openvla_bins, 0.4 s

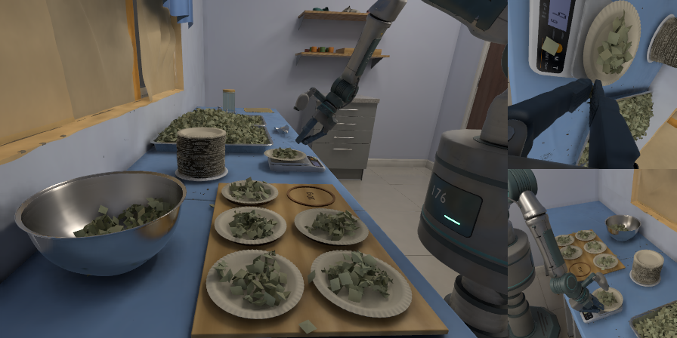R 179 -108 1103, -62 75 24, -78 -58 -24, 3. Base. Camera 342, 3 -94 -33

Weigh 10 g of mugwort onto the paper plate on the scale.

92 140 93 130 144 80 18 128 128 128
